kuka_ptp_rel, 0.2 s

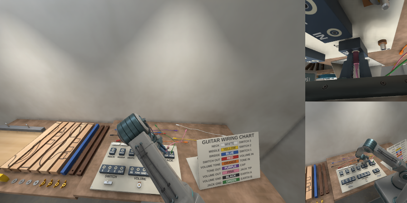R joints -51 55 -31 102 -10 60 138, 466 85 56, -20 -70 -68, 96 -26 0, 11. Torso joints 586. Base. Camera 11 155 769, 85 5 -53, 6 -100 0

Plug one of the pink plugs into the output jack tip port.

PTP_REL {A1 -0.68, A2 -0.56, A3 -0.45, A4 -0.10, A5 -0.27, A6 1.09, A7 0.23}
GRIP(20.6)
